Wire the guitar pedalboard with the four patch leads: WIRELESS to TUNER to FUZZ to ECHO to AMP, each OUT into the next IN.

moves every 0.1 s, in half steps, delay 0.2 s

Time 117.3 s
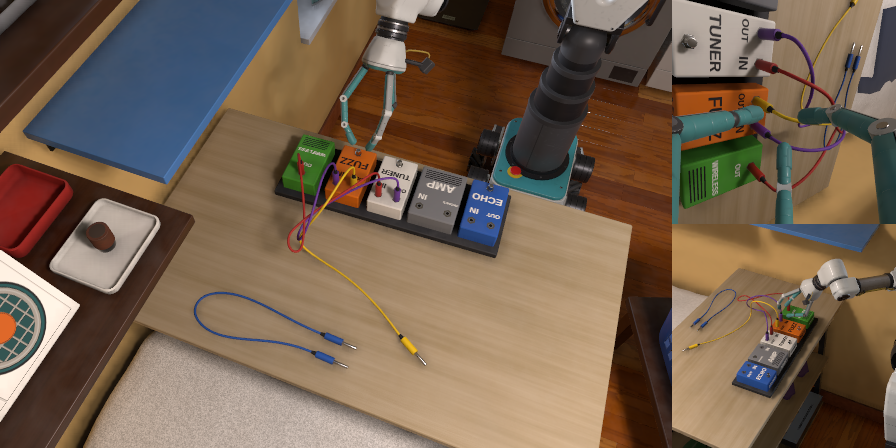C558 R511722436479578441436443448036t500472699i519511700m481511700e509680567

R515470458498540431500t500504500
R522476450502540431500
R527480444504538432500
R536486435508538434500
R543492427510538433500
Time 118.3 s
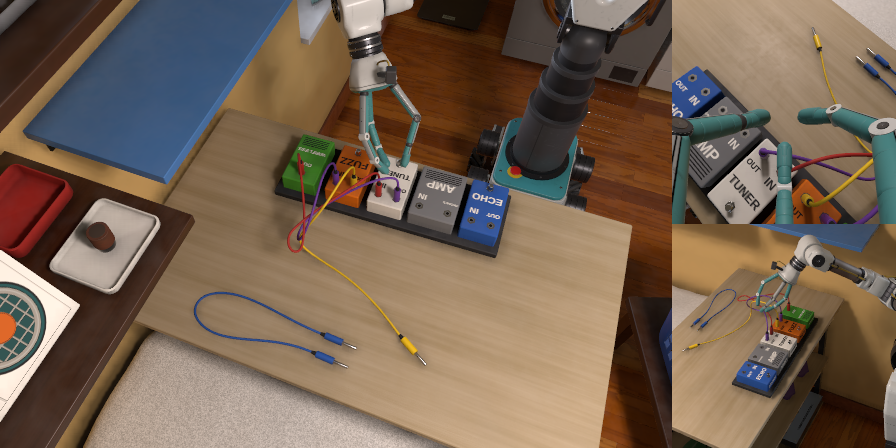C558 R523714413525579443405531501031t500478700i519511700m481511700e510699536

R573540408523530447500
R573552412524528449500
R571564416525528452500
R567574424523524460500
R561582431519520467500
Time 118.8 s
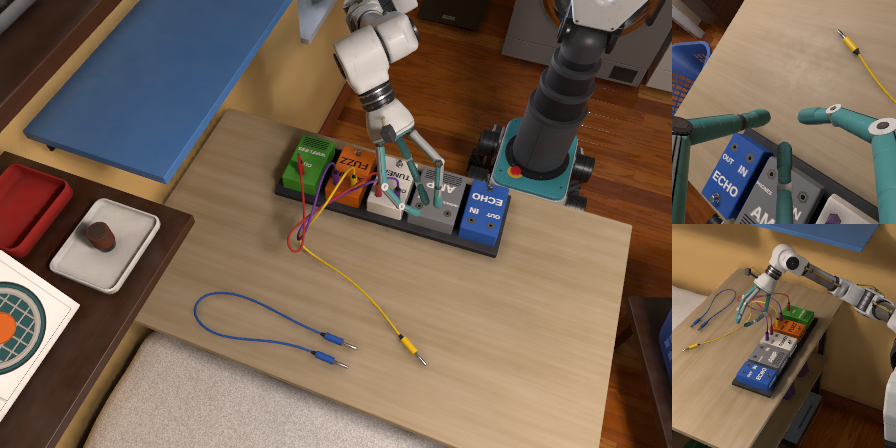C558 R539721394544574449428563529031t500478700i519511700m481511700e518706515

R551580446513514480500
R539570460
R526550475
R515526488500500500500
R506510497500500500500
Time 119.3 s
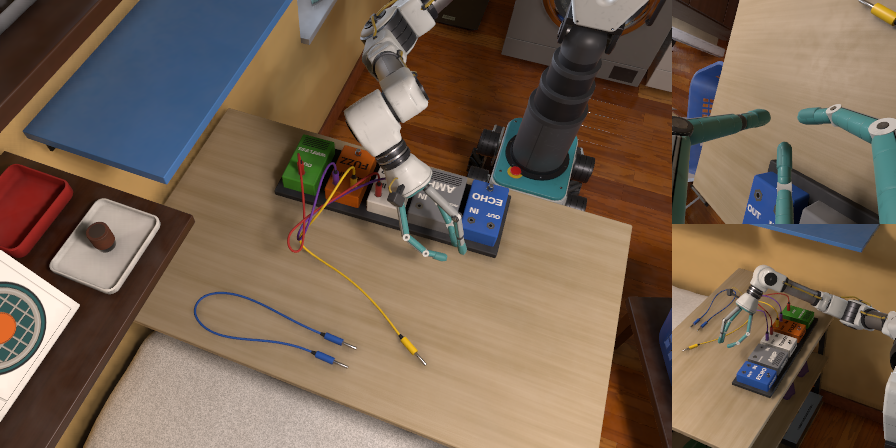C558 R551737381553570452448572546031t500478700i519511700m481511700e527714503

hold
hold
hold
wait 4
B503498500
B513491500
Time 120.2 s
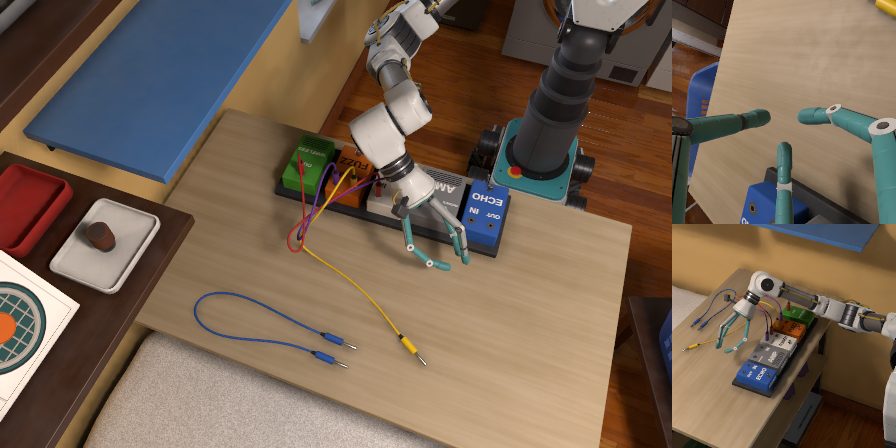C558 R552741379554569452448572546031t500478700i519511700m481511700e529715502

B527481500
B538473500
B543470500
B542472500
B534478499
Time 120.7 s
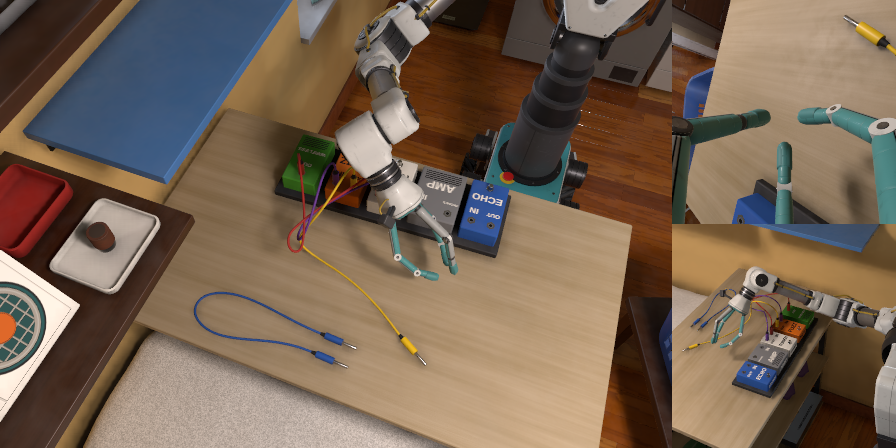C558 R543741372553570452448572547031t500478700i519511700m481511700e519715495

B521487500
R514492503
hold
hold
hold
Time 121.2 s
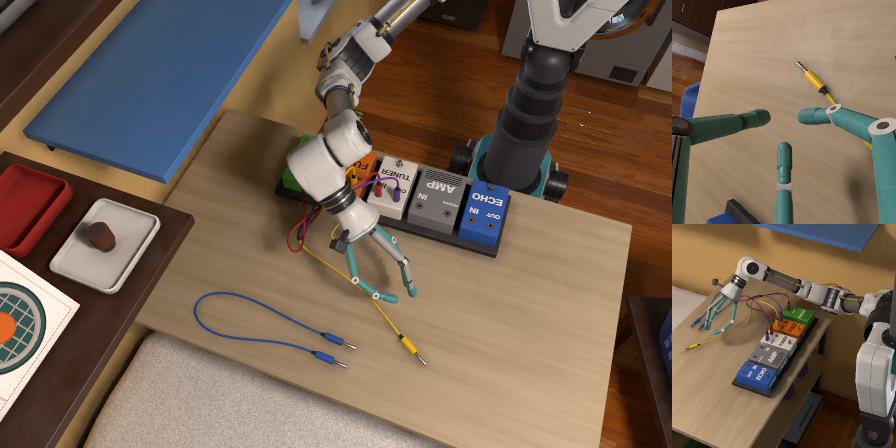C558 R527741363554569452449572546031t500478700i519511700m481511700e504715485

hold
hold
hold
hold
hold
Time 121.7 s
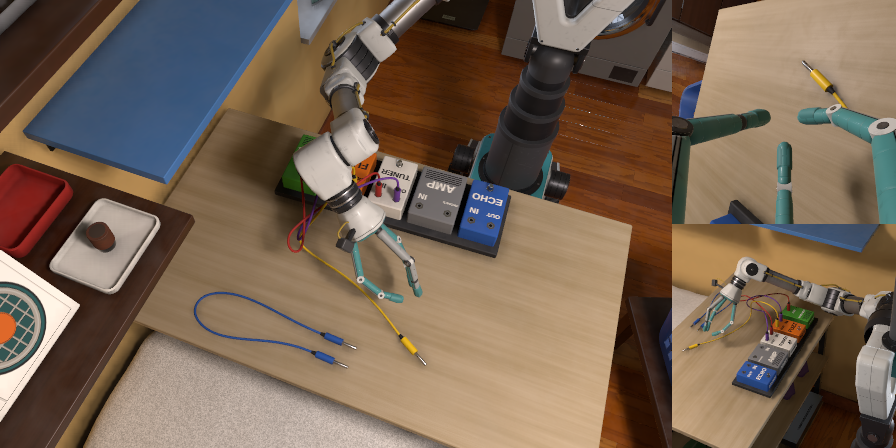C558 R529741363553570452448572546031t500478700i519511700m481511700e505715486

hold
Rt500497500i495497501m505497501
hold
Ri494497500m505496500
Ri494497499m505496499
Rm504497499
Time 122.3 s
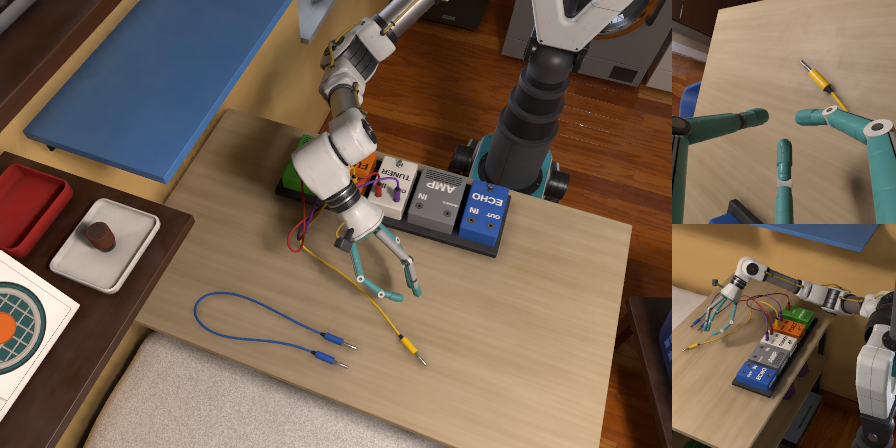C558 R528741363554569452448572546027t500476700i516509701m485509700e504715486

hold
hold
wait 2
R500506496500502500500
R499516488500506500500
R496530478500510500500
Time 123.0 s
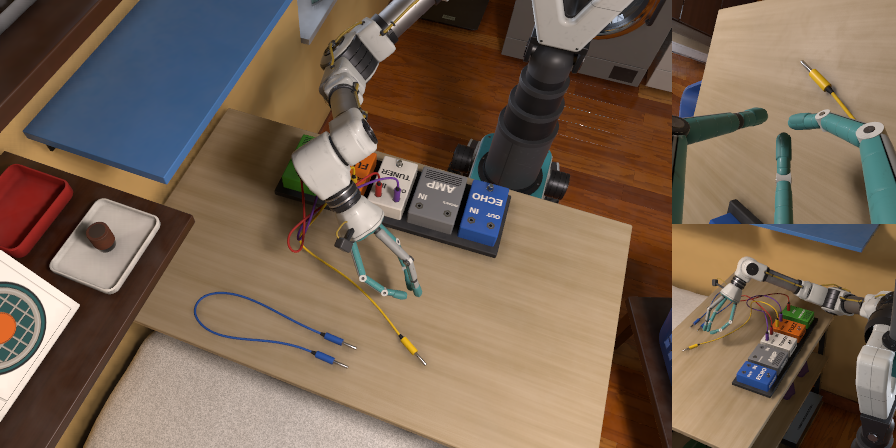C558 R528741363554569452448572546019t500475700i510506700m490505700e504715486

R496542469500514500500
R493550462499516502500
R495554459499520502500
R496554460499522502500
R499552463500522500500
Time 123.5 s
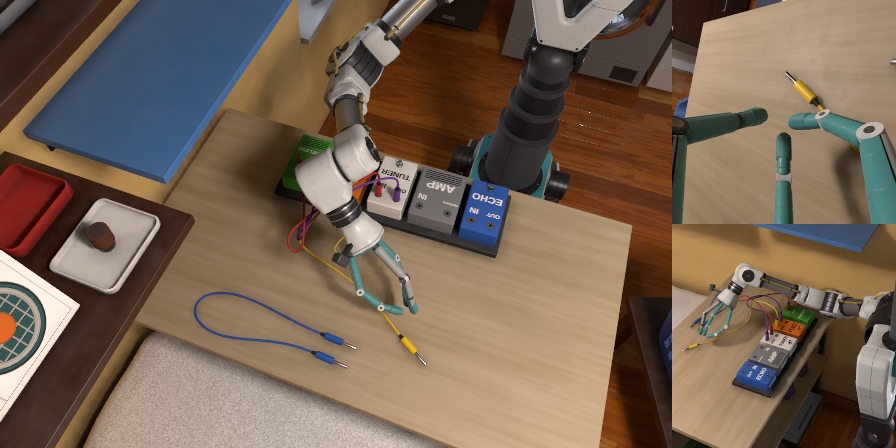C558 R527749357550569448452572550019t500475700i510506700m490505700e507717484

R503546472500516500500
R504536480
R507528488
R506522492499502502500
R505516494
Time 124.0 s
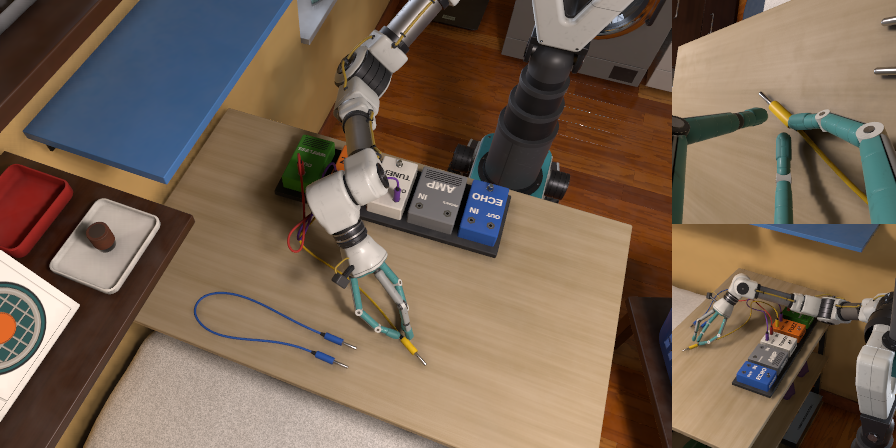C558 R526759350544569443458572556019t500475700i510506700m490505700e512722481

R507510495
R507504495
hold
hold
Rm501501500
